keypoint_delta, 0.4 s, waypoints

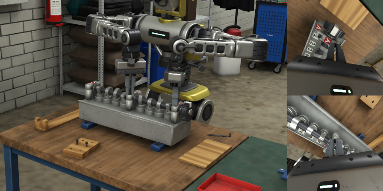R -32 556 1734, 0 100 0, -96 0 -26, 8. L 137 555 1620, 0 100 0, -24 0 -97, 8. Base. Camera 738, 1 31 95, 100 -4 0

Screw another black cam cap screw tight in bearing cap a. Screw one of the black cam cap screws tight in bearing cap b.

R500500500489500481510500519 L500500500489500519512500482 B500500500
